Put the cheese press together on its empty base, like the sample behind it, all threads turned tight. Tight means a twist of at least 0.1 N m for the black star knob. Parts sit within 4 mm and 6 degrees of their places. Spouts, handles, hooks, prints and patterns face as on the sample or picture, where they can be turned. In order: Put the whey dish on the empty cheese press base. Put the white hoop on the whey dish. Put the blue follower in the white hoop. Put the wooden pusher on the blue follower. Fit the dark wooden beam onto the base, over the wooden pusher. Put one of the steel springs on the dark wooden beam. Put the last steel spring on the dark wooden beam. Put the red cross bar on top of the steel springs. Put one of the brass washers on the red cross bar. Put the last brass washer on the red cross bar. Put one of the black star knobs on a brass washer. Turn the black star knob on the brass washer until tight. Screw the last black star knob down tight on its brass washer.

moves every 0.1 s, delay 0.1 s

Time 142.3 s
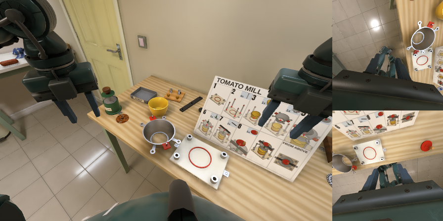C542 R565561300500600500582500443053e627519258 L448561309500600500590500543044e381517276 E505542

B533540499
B533539500
B532539500
L500500500 B532538500
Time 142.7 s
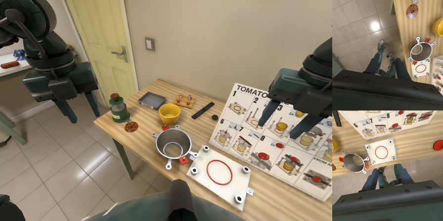C543 R565561300500600500582500443053e627519258 L448561309500600500590500543044e381517276 E505542

B532538500
B531537500
B530537500
B529536500
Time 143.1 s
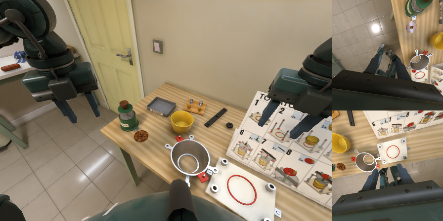C542 R565561300500600500582500443053e627519258 L448561309500600500590500543044e381518276 E505542

B528535500
B528534500
B527533500
B526531500
